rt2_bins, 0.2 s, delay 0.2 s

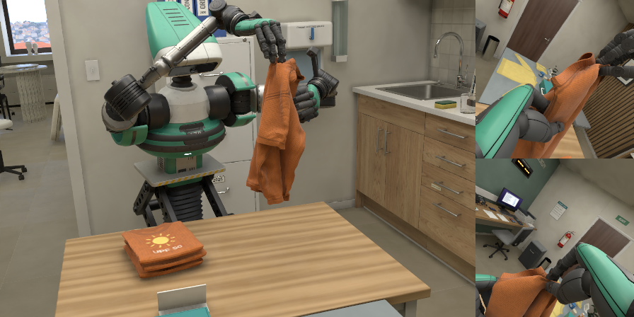R 560 39 531, 52 12 -85, 83 17 53, 0, tips 15 35 125, 22 48 125, 9 51 127, -13 47 121, -27 49 110. L 533 60 402, -17 -95 -27, -98 17 1, 0, tips 15 -38 125, 21 -50 126, 8 -48 126, -12 -47 122, -28 -49 110. Base. Camera 1564 -676 641, -83 48 -28, 51 86 -4

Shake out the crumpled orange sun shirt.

0 129 124 127 138 134 134 255 128 128 128 128 128 128 128 128 128 128 128 128 128 128 128 130 135 134 140 121 131 255 128 128 128 128 128 128 128 128 128 128 128 128 128 128 128 128 128 128
